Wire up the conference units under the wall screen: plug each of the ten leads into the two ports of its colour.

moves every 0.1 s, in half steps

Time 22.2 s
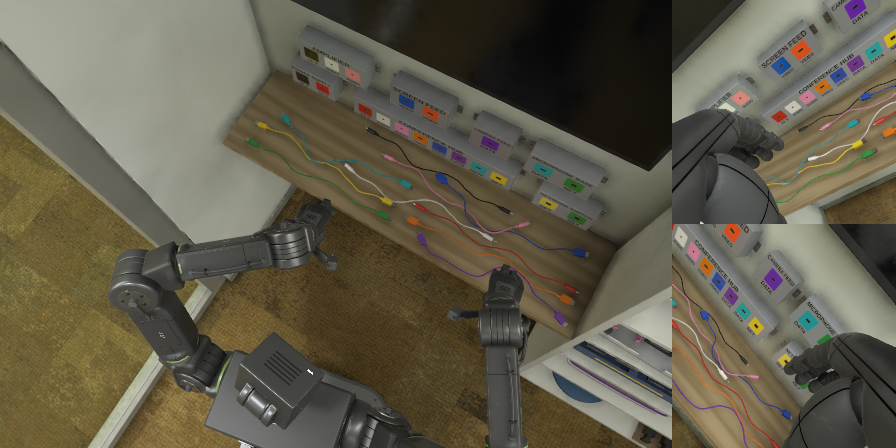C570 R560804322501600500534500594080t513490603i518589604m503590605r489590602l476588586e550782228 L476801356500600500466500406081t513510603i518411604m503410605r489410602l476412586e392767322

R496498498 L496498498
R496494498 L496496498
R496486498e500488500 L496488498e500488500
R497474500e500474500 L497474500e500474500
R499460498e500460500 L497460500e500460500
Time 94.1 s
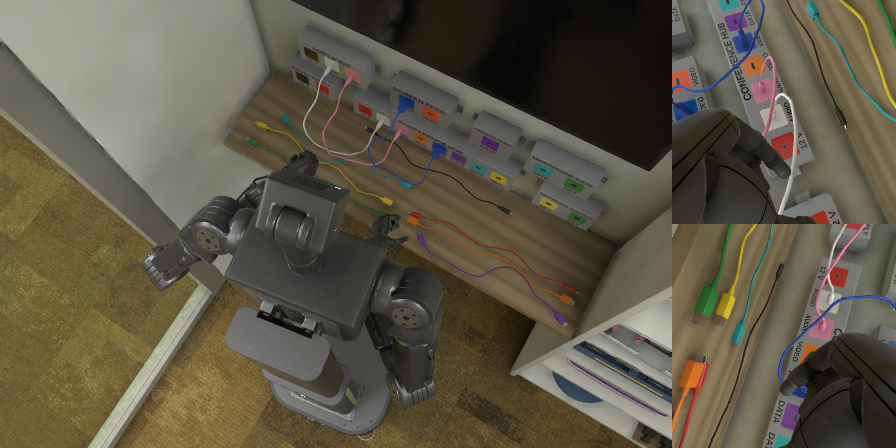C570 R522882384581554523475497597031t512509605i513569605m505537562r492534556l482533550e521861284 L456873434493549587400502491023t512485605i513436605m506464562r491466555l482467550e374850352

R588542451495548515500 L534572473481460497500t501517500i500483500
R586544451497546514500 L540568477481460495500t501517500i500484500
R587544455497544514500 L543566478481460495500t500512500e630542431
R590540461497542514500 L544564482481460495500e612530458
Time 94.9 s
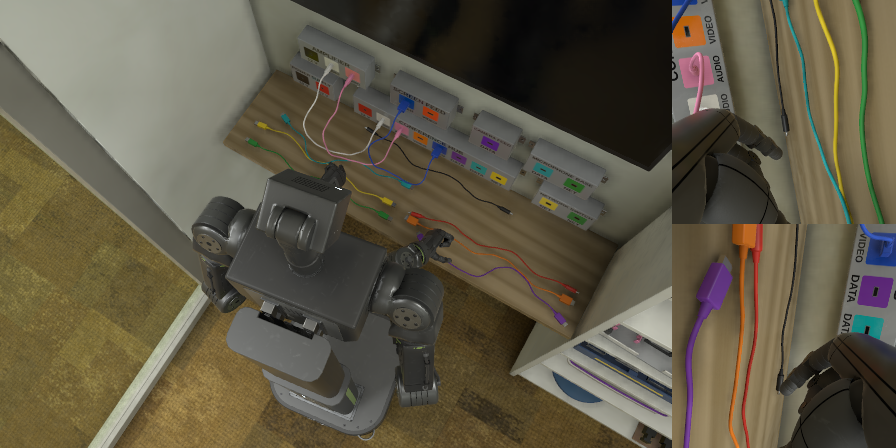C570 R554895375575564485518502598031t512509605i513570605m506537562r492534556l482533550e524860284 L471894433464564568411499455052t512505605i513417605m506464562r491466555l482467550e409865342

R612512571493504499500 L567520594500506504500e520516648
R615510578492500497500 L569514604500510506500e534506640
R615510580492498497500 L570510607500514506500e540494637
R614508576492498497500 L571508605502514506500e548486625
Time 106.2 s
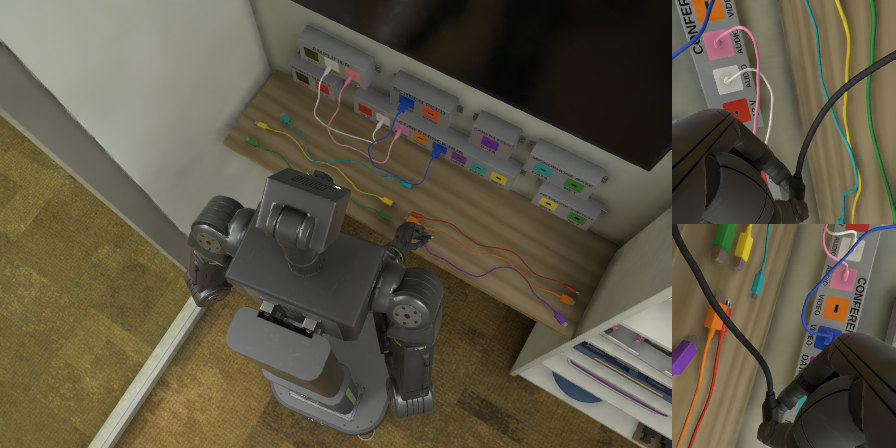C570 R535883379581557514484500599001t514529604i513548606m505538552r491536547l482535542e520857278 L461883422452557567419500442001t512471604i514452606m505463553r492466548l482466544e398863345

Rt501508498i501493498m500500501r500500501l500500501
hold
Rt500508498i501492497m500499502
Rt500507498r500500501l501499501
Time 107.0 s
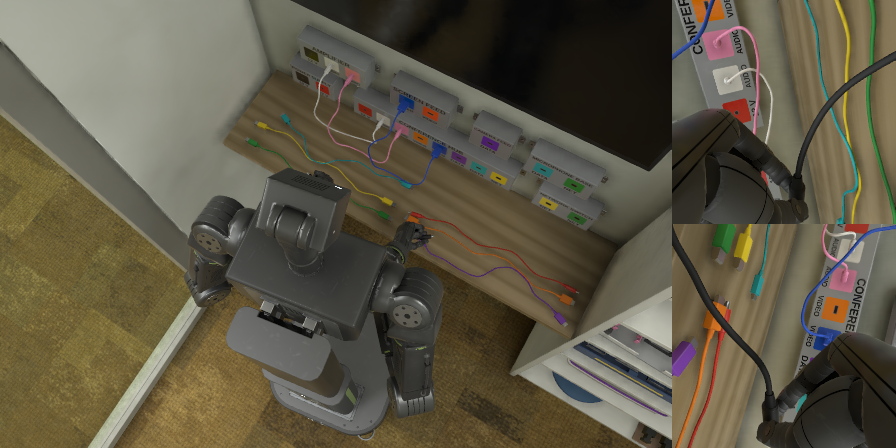C570 R535883379581557514483499599001t514529605i513549606m505537555r491536549l482534544e520857278 L461883422452557567419499442001t512471604i514452606m505463553r492466548l482466544e398863345

hold
hold
hold
B500500507
Rt499508497 B500500520
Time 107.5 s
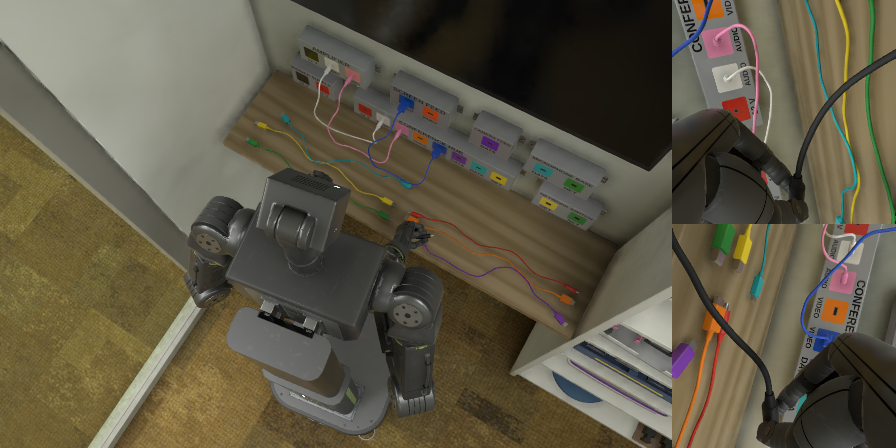C570 R534883380580557515482499598001t514529605i513549606m505537555r491536549l482534544e521857278 L460883422451557566419499441001t512471604i514452606m505463553r492466548l482466544e398863345

B500500536
B500500550
B499500561
B499500568
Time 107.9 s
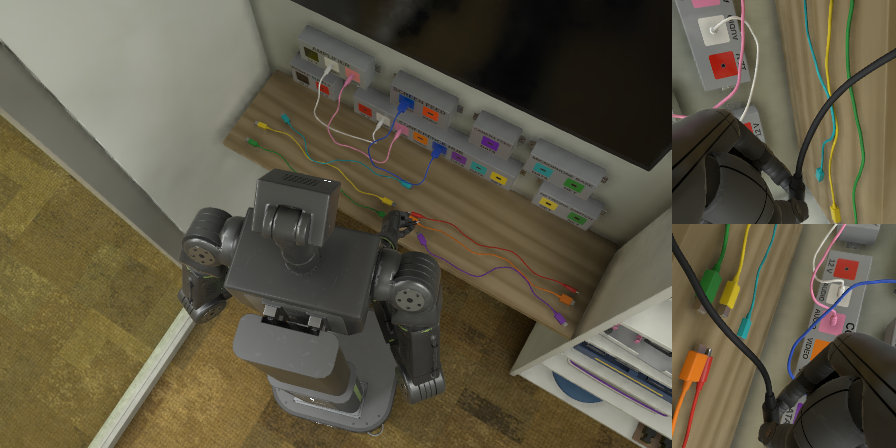C570 R524883390577557527467500594001t513529604i513549606m505537555r491536549l482534544e526857286 L444883420442557558430499429001t512471604i514452606m505463553r492466548l482466544e395863335

B500500572
R500500498 B500500572
B500500569
B499500561
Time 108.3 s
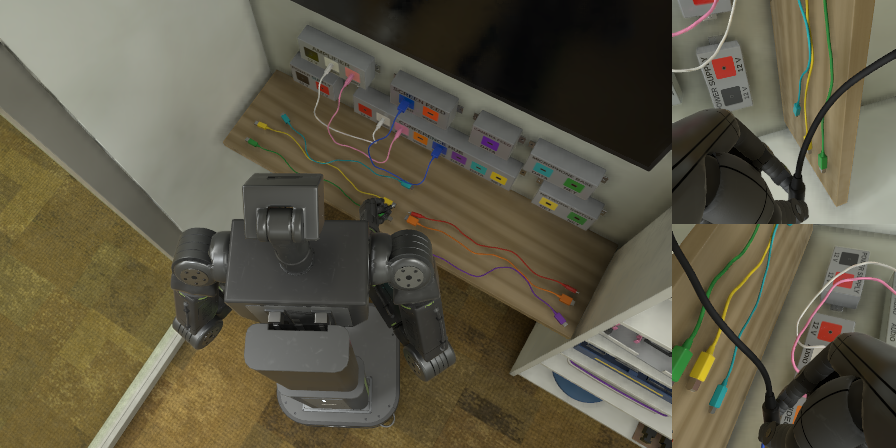C570 R508883401570557543448499585001t513529604i513549606m505537555r491536549l482534544e532857300 L424883413431557544446500416001t512471604i514453606m505463553r492466548l482466544e394863320

B499500550
B500500537
B500500522
hold
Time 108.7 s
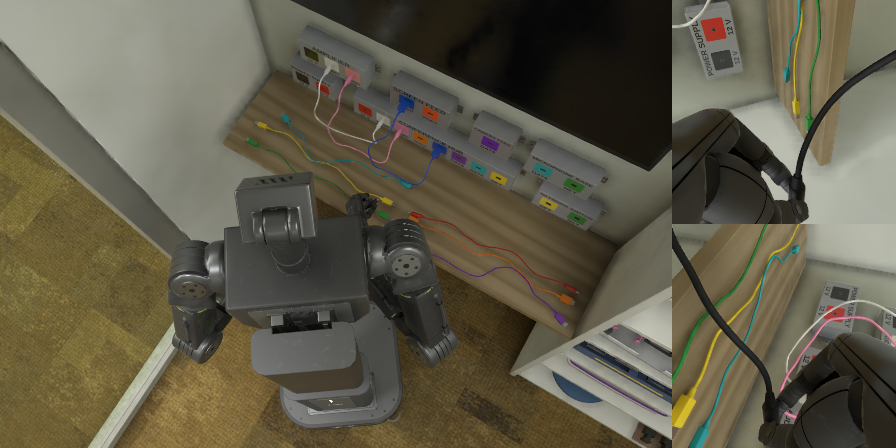C570 R501883404565557549440500580001t513529604i513549606m505537555r491536549l482534544e534857307 L415883409427557537454500411001t512471604i514453606m505463553r492466548l482466544e394863311

hold
hold
hold
hold
R485500507500498500500 L497496514500508500500
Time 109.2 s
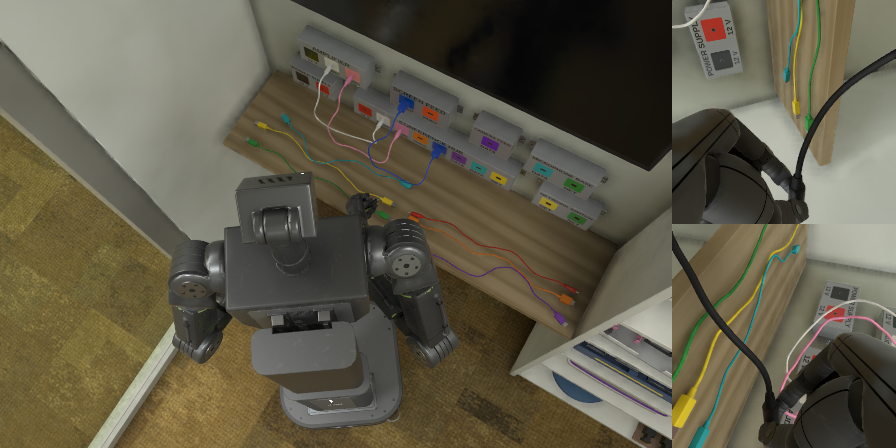C570 R501883404565557549440499580001t513529604i513549606m505537555r491536549l482534544e534857307 L416883409427557538454499411001t512471604i514453606m505463553r492466548l482466544e395863311

R467500515500496500500 L495492532500516500500
R439498529500494500500e480530555 L489488559500530500500
R419498538500492500500e483540587 L486486579498540500500
R406498545498488500500e471540592 L483484593498546498500
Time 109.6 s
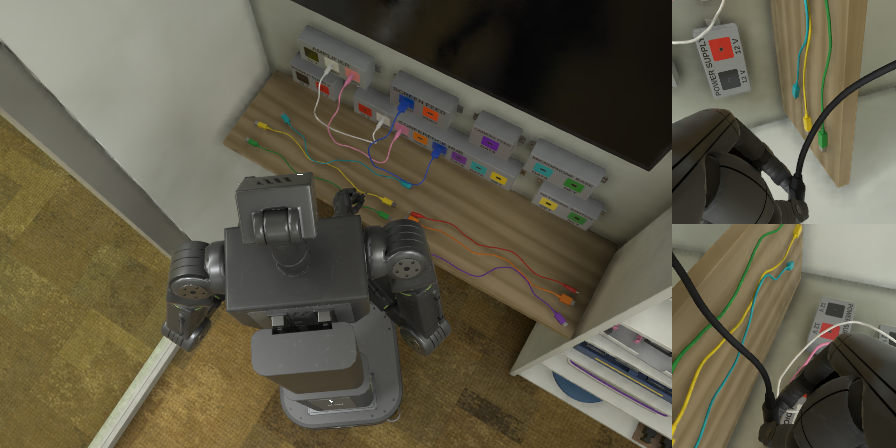C570 R490883409564557552437500578001t513529604i513549606m505537555r491536549l482534544e531862315 L414881419435557550439499421001t512471604i514453606m505463553r492466548l482466544e387862318

R402500546498488502500t500509497i502490497e448534578 L482480597498548498500
R402500546498488502500t500511496i502489496m500500499r500500499 L482478597500548498500
R402498544500488502500t500513496i502487496m500501499l500501499 L482478595500550498500
R402498544500488502500t500514495i502486495 L482478595500550498500
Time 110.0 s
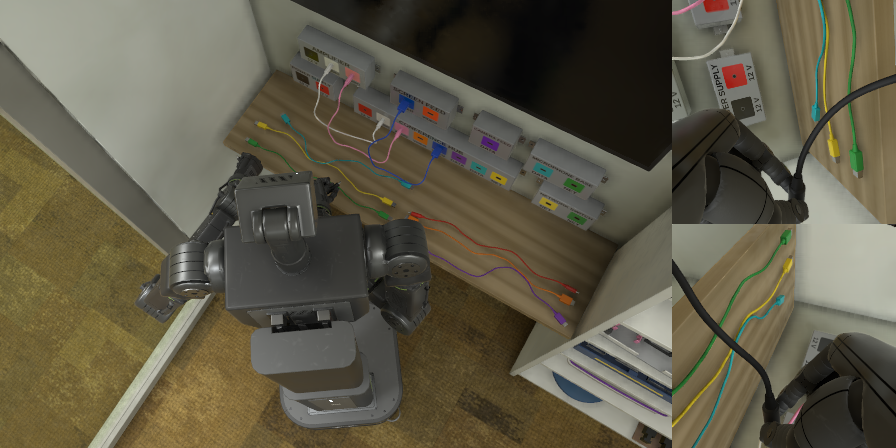C570 R473883417560558555432500574001t512530604i513549606m505538554r491536548l482535543e520867327 L412878437452558566419499442001t512471604i514453606m505463553r492466548l482466544e371857334

R406498547500486502500t501515494i502484494m500500499 L484476595498550498500
R417496558498484502500t502515494i503483493m500500499r500501499e446504572 L488472593498548500500
R430492569498482502500e470504594 L501464586498546502500
R445490582498480504500e484500603 L530444573497542510500
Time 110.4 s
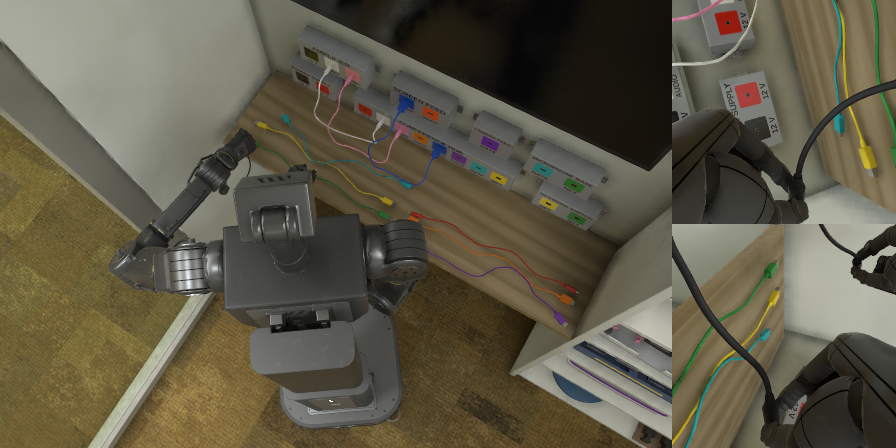C570 R459883426556558559427501568001t512530604i513548606m505538553r491536547l482535543e510868339 L411874451470558575407498464001t512471604i514453606m505463553r492466548l482466544e359844352

R457490591498478504500t502515495i503484494e499494614 L560426557497540518500
R464488597498478504500e503486617 L585412545496538526500
R466488598498478502500e499480610 L595408538496538528500
R464488597498478502500 L599406536496538530500
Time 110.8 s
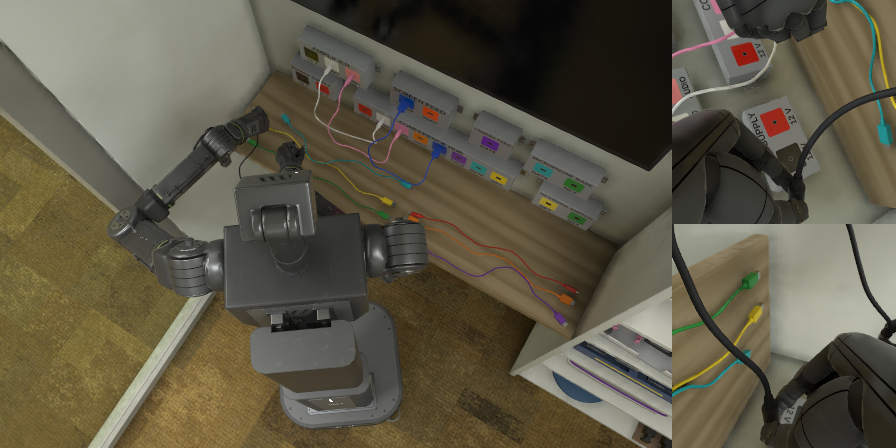C570 R450881445547560565418501557001t512530604i514548606m505538553r491537547l482535543e509866359 L426859462481557580402482489001t512471604i514453606m505463553r492466548l482466544e359834370

R462488597498478504500 L597406536496538530500
R462488597498476504500e498462604 L593410538496536530500
R464488599500478504500t503516494e499454606 L589418537498538528500
R470488598500480504500e498448602 L577438536498540524500
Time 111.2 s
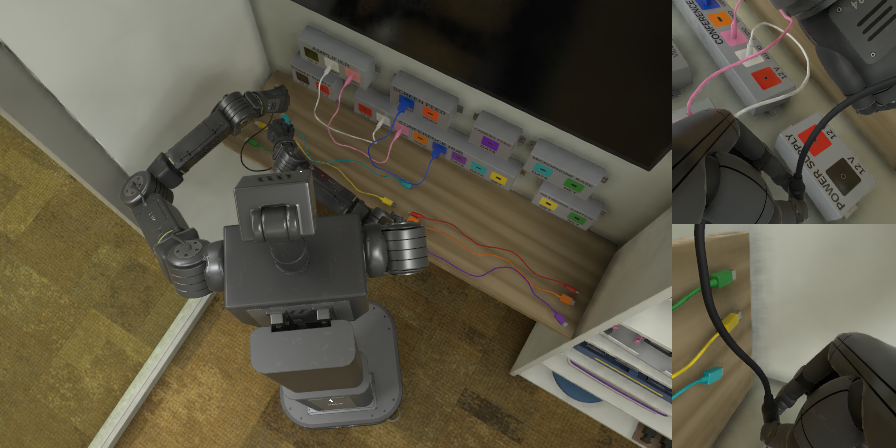C570 R443879463537561570411501546001t512530604i514549606m505538553r491537547l482535543e507860376 L442844469489556582407465511001t512471604i514453606m505463553r492466548l482466544e369825389

R478488597498486504500e492442596 L563460537498542520500
R491488592498496504500e489440585 L549480536501544518500
R507490589496508504500e486438579 L541488537501544516500
R519492584496516504500e486436571 L539494537501544516500
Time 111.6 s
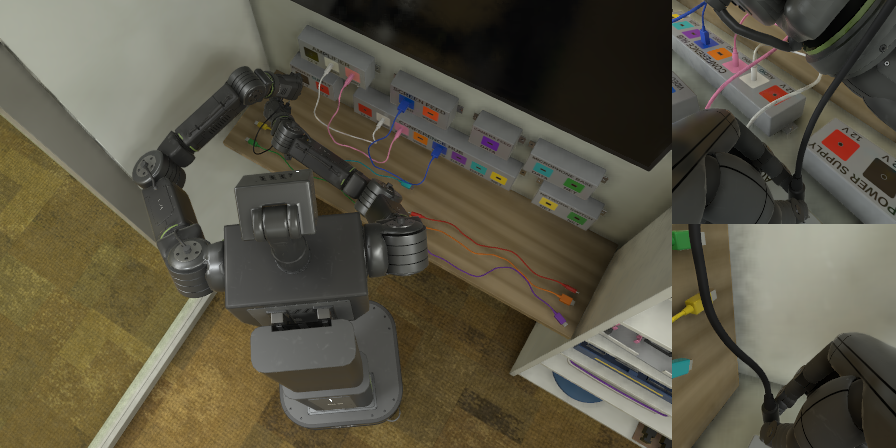C570 R441878479536562569411501546001t512530604i514549606m505538553r491537547l482535543e505850391 L451840476505556583418455535001t512471604i514453606m505463553r492466548l482466544e378818398

R526492576498520504500e487436565 L539494537501540514500
R523492558498516502500e488446549 L534496531501530510500
R519494538e493464532 L524496522500518506500
R513494517e497480518 L513498511
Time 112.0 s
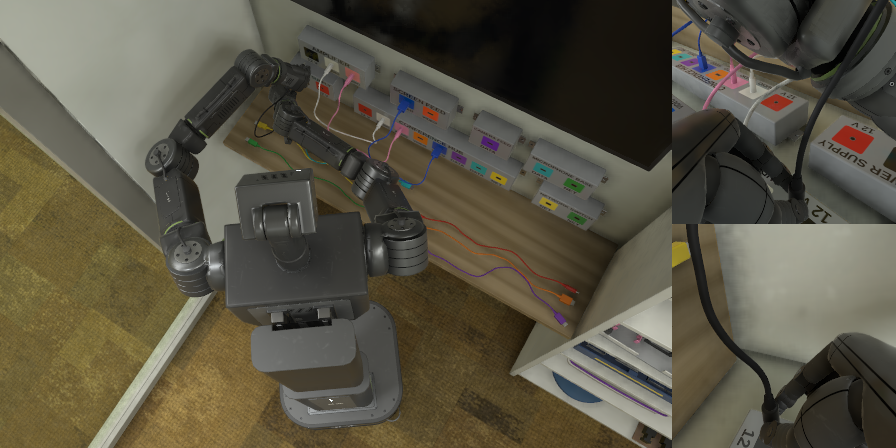C570 R445877489541564565415500553001t512530604i514549606m505538553r491537547l482535543e503841400 L456840482515557581428451548001t512471604i514453606m505463553r492466548l482466544e386814403

R506496504t503511496i501489496 L506496502
Rt502507498i500492498 L502498498502502500500
Rm500500501r500499501l500500501
hold
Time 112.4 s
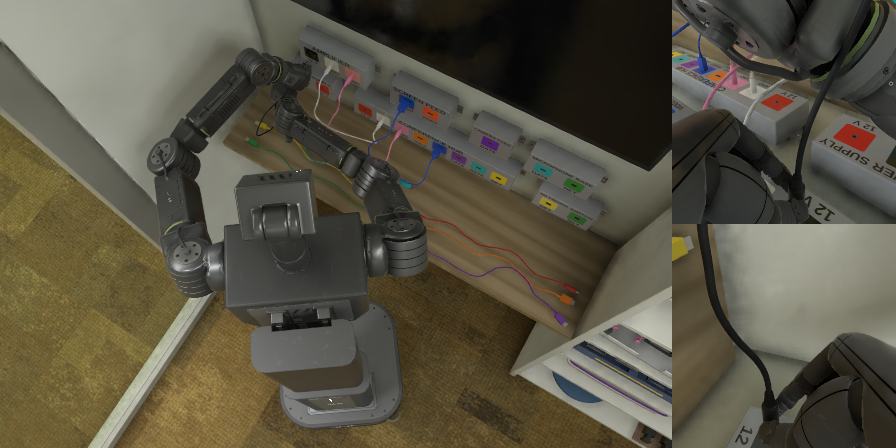C570 R445877489541564565415500553001t514529604i513549607m505538553r491536548l482535543e504840401 L457840482516556581428450549001t512471604i514453606m505463553r492466548l482466544e387814404

Rm500500502 L500498498
R502498498
hold
hold
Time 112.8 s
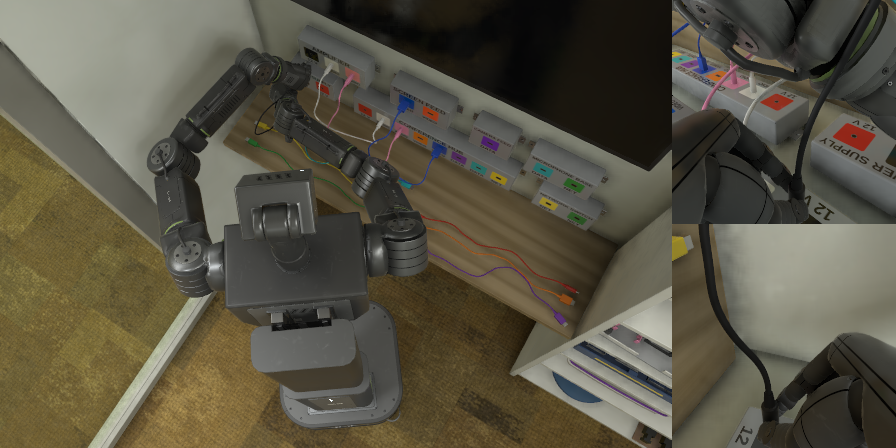C570 R445877490541564565415500553001t514529604i513549607m505538555r492536548l481535544e504840401 L457840482516556581428450549001t512471604i514453606m505463553r492466548l482466544e387814404

R502496496
hold
hold
R502498496
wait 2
R509496509498498504500 L507498507500498500500
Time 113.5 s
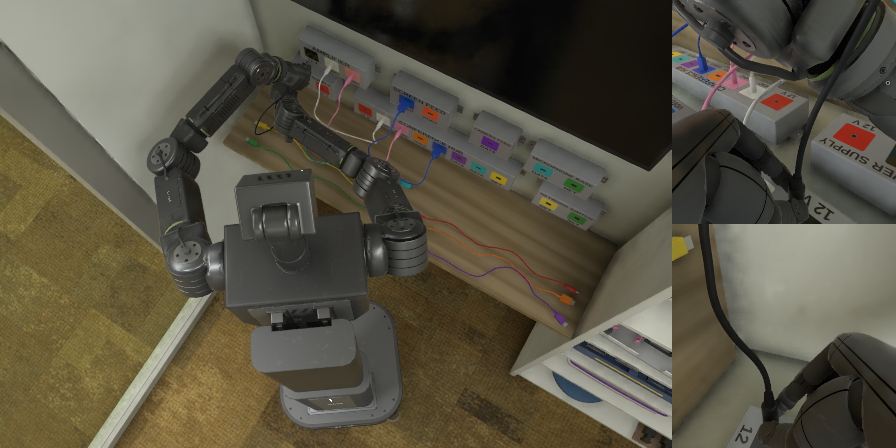C570 R445877489541564565415500553001t514529604i513549607m505538555r492536548l481535544e504841401 L457840482516556581428450549001t512471604i514453606m505463553r492466548l482466544e387814404

R515496519494494506500 L513498515500496500500
R522494528491492507500 L518498522500494502500
R522494528492492505500 L520498522500494502500
R517496519494494504500 L517498517
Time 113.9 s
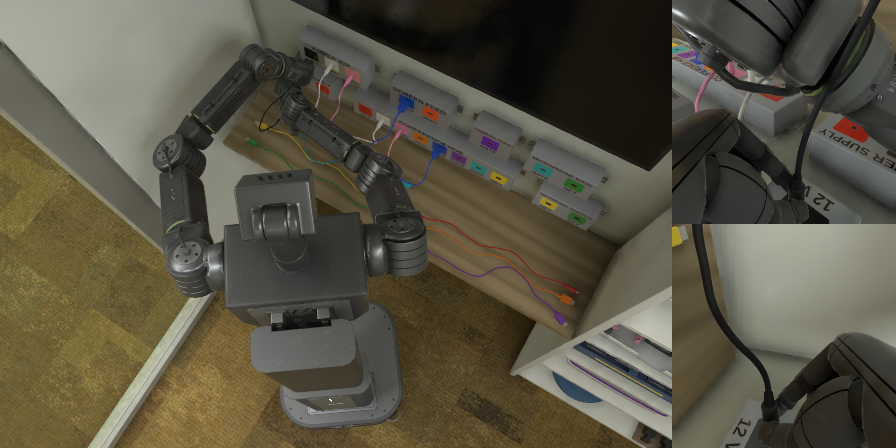C570 R448877494536568564413500550001t514529604i513549607m505538555r492536548l481535544e506838403 L459840486514556581427450547001t512471604i514453606m505463553r492466548l482466544e392813405

R509498511 L509498509500498500500
R506496504 L504498502
L502496500
R504498500
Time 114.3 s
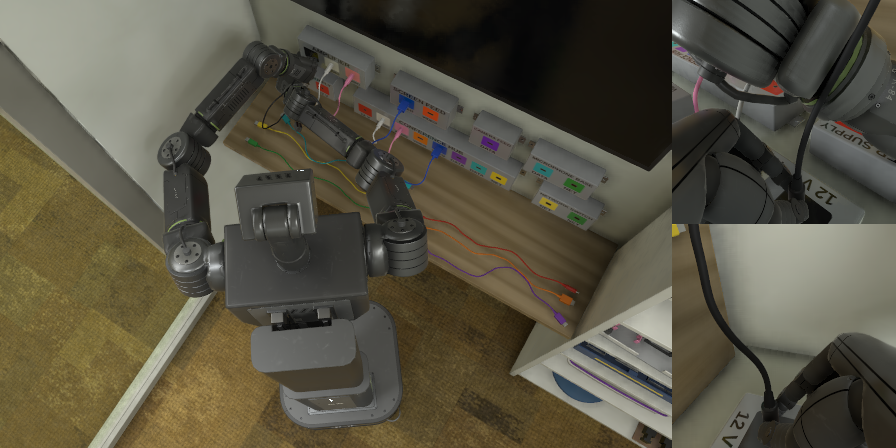C570 R449876495535569563412500548001t514529604i513549607m505538555r492536548l481535544e506837404 L460840487513557581427450546001t512471604i514453606m505463553r492466548l482466544e394812406

R504500502t499508497l501499501 L504498502
R508500505 L508500505
R507500507 L509500509
R507498507t500508498i502491497
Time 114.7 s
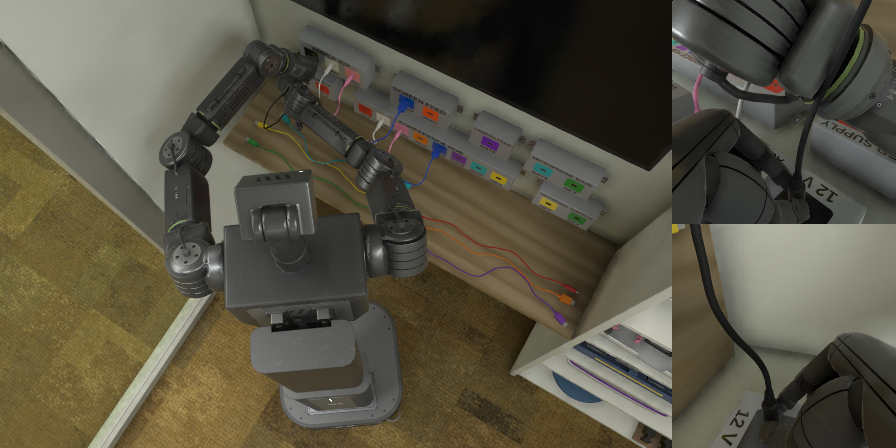C570 R449877496535569563412500548001t513530604i513549607m505538555r492536548l482534544e506836404 L460840488513557581427450546001t512471604i514453606m505463553r492466548l482466544e395812407

R508500505t500510497i502489496m500500499l500500499
Rt500511496i502487495l500501499
Rt499513496i502486495r500501499
Rt499514495i502485494m500500499
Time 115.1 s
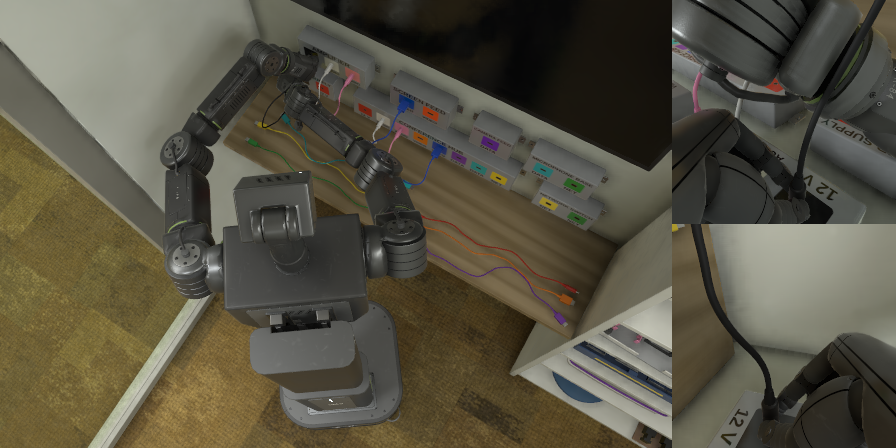C570 R449877496535569563412500548001t514530604i513549606m505538554r492536548l482535544e506836404 L460840488513557581427450546001t513471604i514453606m505463553r492466548l482466544e396811407

Rt499515495i503483494l500500499
Rm500500499r500500499
Rt500518493i504480492 Lt502481493i503519492r500499499l500499499
R510500505t501525488i504472486 L508502505t503473488i505527486
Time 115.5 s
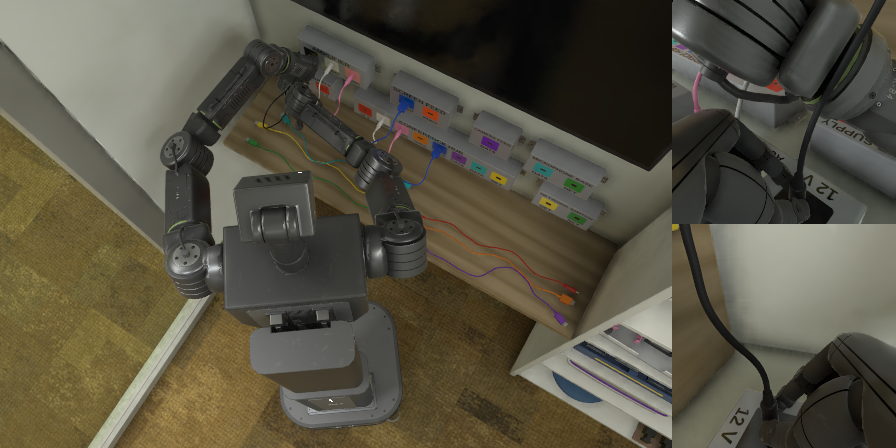C570 R450877496535569563412500548000t514530604i514549606m505538553r492536547l482535543e506836404 L461840488513557581427450546001t513471604i514453606m505463553r492466548l482466544e396811407

R511500507t502526487i505471485 L509502507t503472487i505528485
R517500511t502527487 L513502513r499499499
R521502516i506470484 L517504515
R521502516 L517504515
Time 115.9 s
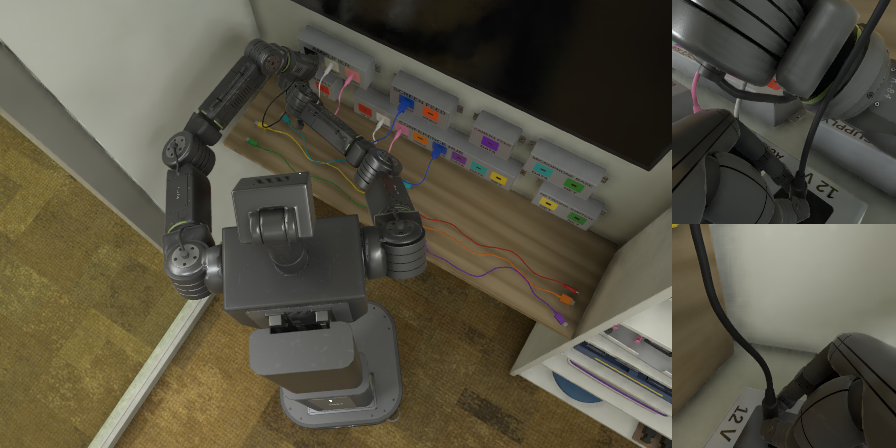C570 R450876497535569563412500548000t514531604i514549606m505538553r492536547l482535543e506836405 L461840489513557581427450546000t513471604i514453606m505463553r491464547l482465543e398811407

R519504514500502500500
hold
hold
R515502509
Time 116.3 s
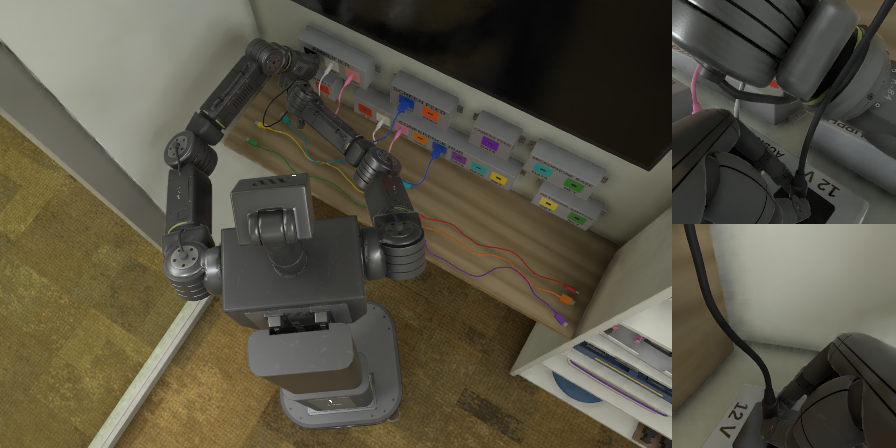C570 R451877498535569563412500548000t514532604i513549606m505538553r492536547l482535543e506835405 L461840490513556581426450546000t514471604i514453606m505463553r491464547l482465543e399811407

hold
R511502507 L507502507
R510502505 L506502504
R506500500 L502502500
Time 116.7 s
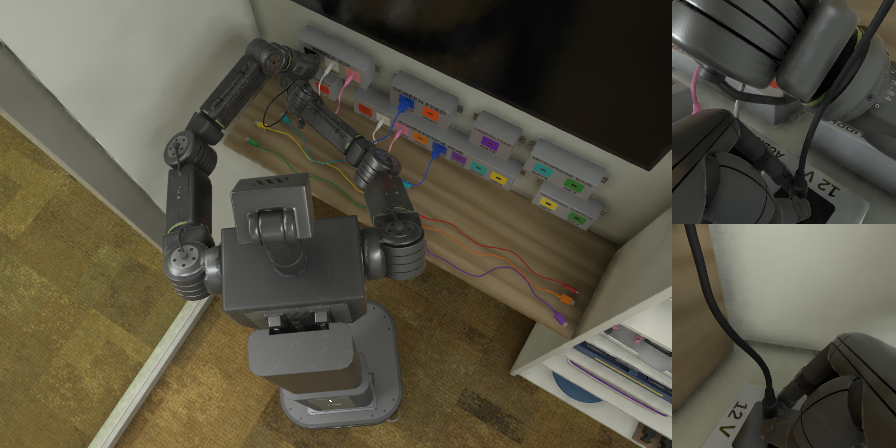C570 R451876498535569563412500548000t514532604i513549606m505538553r492536547l482535543e506835405 L461840489513556581427450546000t514471604i514453606m505463553r491464547l482465543e399811408

R504500496500500500500t500520491i504476489 L498502496t501478491i504522490
R502500496t500507498i501492498 L498500494500498500500t500492498i501508498
Rt500499500i500501500 L498500494t501501500i501500500
R502498496500500500500i500501500 Lt501501500i501499500
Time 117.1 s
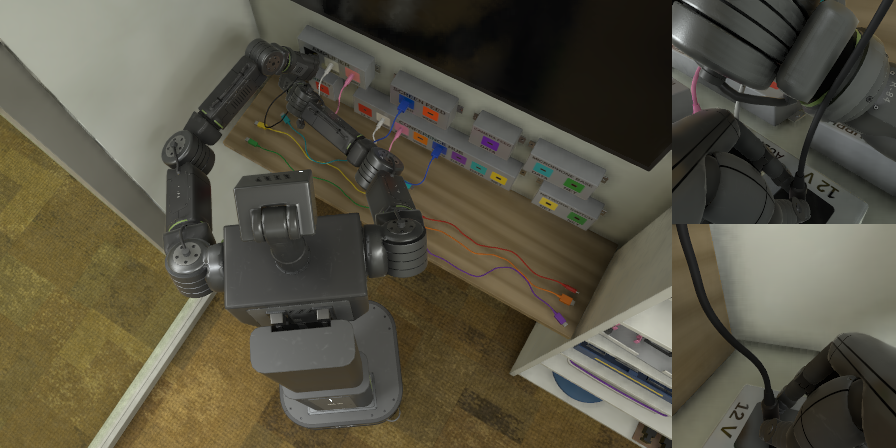C570 R451877497535569563412500548000t513531604i513550607m505538553r492536547l482535543e506836405 L461840489513556582426450546002t513472605i513452606m505463553r491464547l482465543e396812407

R502496496t501498500i500501500 Lt501501499i500499499
R499492490502502498500t501498500i500501499 L499492490500498500500t501502499i500498499
R497486482504508498500t500494500i499506499m500500501r500499501l500500501 L493486483502498500500t501505500i499493499m500500501r500501501l500500501
R501478466504510496500t499494500i499506498m500501503 L476476472506496496500t500505500i499493499m500501504r500502503l501502502
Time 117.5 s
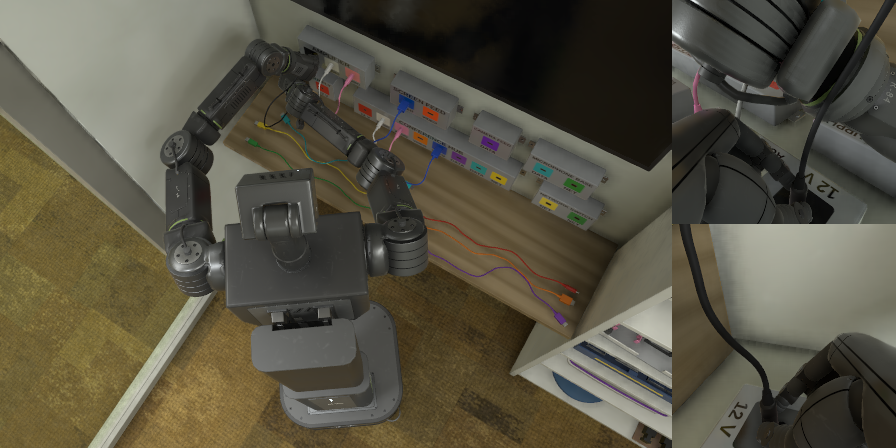C570 R450876497536569563413500549005t514528604i513553606m505538553r492536547l481535543e507837404 L461839488512556582426450545007t514475604i514449605m505463553r491465547l482465543e395812407

R508472448504512496500t499496500i499504499m500500504r500498505l500499503 L453474462513496493500t499502501i499496500r500501505l500502504
R527470434502506498500i500500499m500499507r500499504l501498505 L421478456519494489500t499500500m500501506l500501503
R544472421500500500500i500498500 L398488452523494488500r500500502
R555478416500496500500m500500503r500500502l500500503 L394502451523490486500m500500504r500500502l501500501
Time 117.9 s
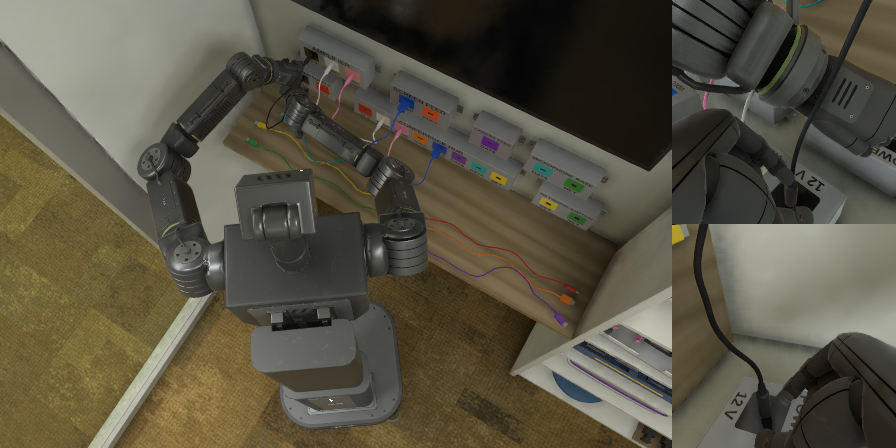C570 R453872488539567563415500553010t513524604i513557605m505537559r492534551l482533547e515843400 L451836483512549586422450539011t513477605i513444605m505464559r491466552l481467547e379815399

R553484414502496498500m500500502l500500501 L406516446519484485500t500502500i500498500l501500501
R537490419509504493500r500500502l500500501e555528466 L430530442513474483500m500500502r500500502
R520496423517512487500l500500501 L453542436505466482500m500499501r500500502l500500501
R502500426524520482500m500500501r500500502 L469550433501460482500l500500501
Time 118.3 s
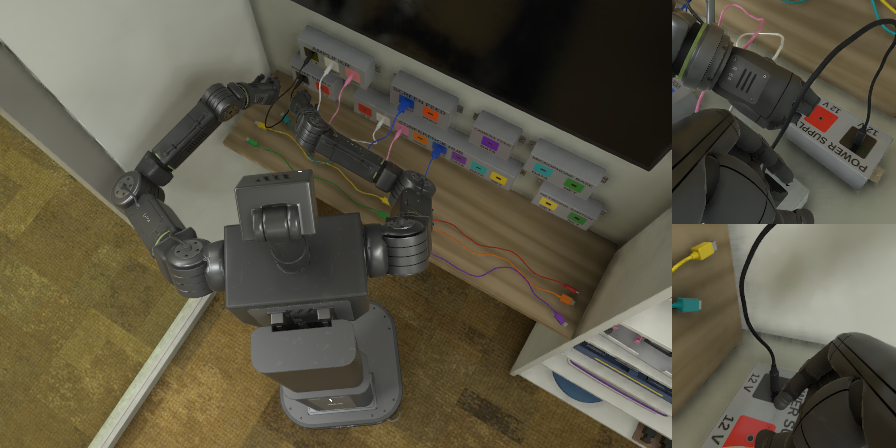C570 R461869473542563566416500554010t513524604i513555605m505537561r492534553l482533549e526848394 L435839472503539592413455522013t513479604i513442605m506464562r491466554l482467548e364823386

R492504425528524480500l501500501 L475556432499458482500r500500502l500500501
R489506417526522482500 L477556432500456480500l500500501
R492510405521518484500r500500501e474542444 L477556432500456480500l500500501
R499514390513514491500e479554416 L477554432500456480500
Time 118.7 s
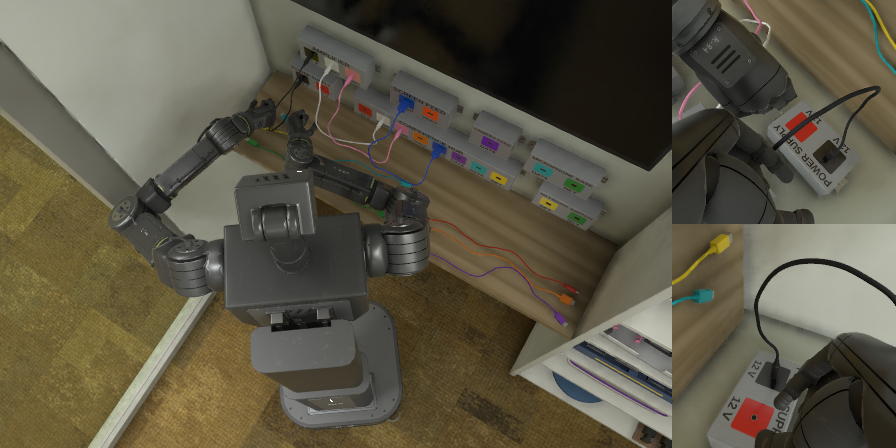C570 R460869459556548568423500564010t513524604i513555605m506537562r492534555l482533550e522855386 L429849461484540590406466499014t513479604i513442605m506463562r491466556l482467549e361833374

R506518376506510494500e479562384 L479554432499454482500l501500501
R511518368502508498500e483562360 L479554432499454482500
R519520369500506500500t500497500i500502500e486552346 L479556432499454482500
R538522381498508502500e499540341 L477556434499456482500
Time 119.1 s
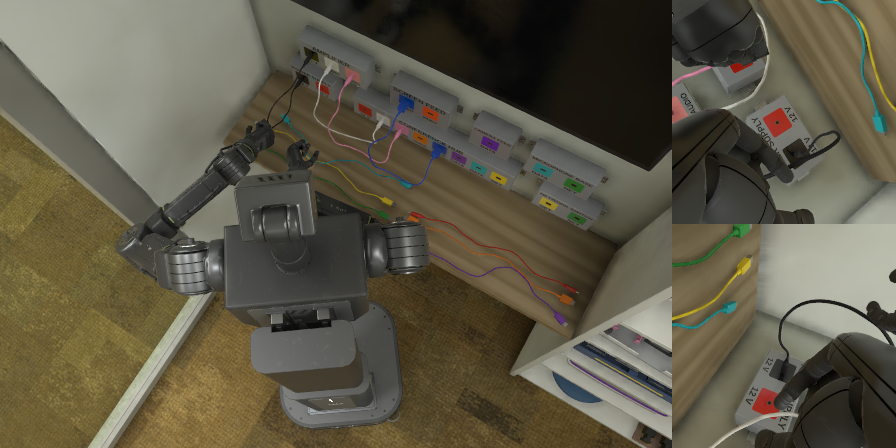C570 R461872437560545566426499567010t513523604i513556605m506537562r492534555l482533550e520865364 L425859449466544583406477473014t513479604i513442605m506463562r491466556l482467550e362844361

R560524397496510504500i500502500e511524338 L477556434501456482500
R585524413494512506500e527508344 L477556436501454482500
R605524422493514507500e549494367 L479556436499454482500
R616524427493516507500e562482381 L479556434499454482500
